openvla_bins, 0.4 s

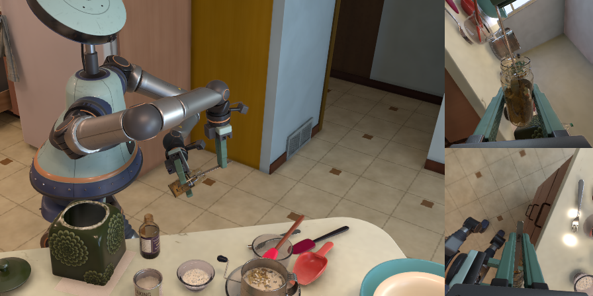R -1 42 1552, 6 84 54, 45 46 -77, 10. L -104 111 1515, 23 57 -79, -29 -73 -61, 44. Camera 982, 4 -86 -50

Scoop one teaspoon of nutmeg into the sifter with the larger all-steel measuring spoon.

137 124 131 127 126 131 0 128 128 128 128 128 128 109
